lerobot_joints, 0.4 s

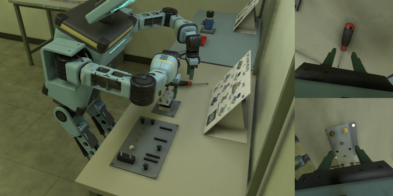R joints 109 9 -92 102 86 -87 3, 397 39 83, -1 3 -100, 100 0 -1, 68. L joints 110 60 -95 113 86 -84 -101, 455 299 70, 0 0 -100, -44 90 0, 48. Torso joints 439. Base. Camera 694 -1068 856, -28 77 -57, 94 35 1
{"right_j1.pos": 109.0, "right_j2.pos": 9.3, "right_j3.pos": -91.6, "right_j4.pos": 102.3, "right_j5.pos": 86.2, "right_j6.pos": -86.9, "right_j7.pos": 3.0, "right_grip.pos": 62, "left_j1.pos": 110.1, "left_j2.pos": 59.9, "left_j3.pos": -94.7, "left_j4.pos": 112.5, "left_j5.pos": 85.9, "left_j6.pos": -83.8, "left_j7.pos": -101.2, "left_grip.pos": 44, "t1.pos": 439.3, "forward.pos": 0.0, "left.pos": 0.0, "turn_left.pos": 0.0}

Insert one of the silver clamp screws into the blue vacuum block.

{"right_j1.pos": 111.7, "right_j2.pos": 12.8, "right_j3.pos": -88.2, "right_j4.pos": 106.3, "right_j5.pos": 89.7, "right_j6.pos": -90.0, "right_j7.pos": 3.4, "right_grip.pos": 62, "left_j1.pos": 110.1, "left_j2.pos": 59.7, "left_j3.pos": -94.7, "left_j4.pos": 112.6, "left_j5.pos": 85.9, "left_j6.pos": -83.8, "left_j7.pos": -101.0, "left_grip.pos": 44, "t1.pos": 439.3, "forward.pos": 0.1, "left.pos": 0.0, "turn_left.pos": 0.0}
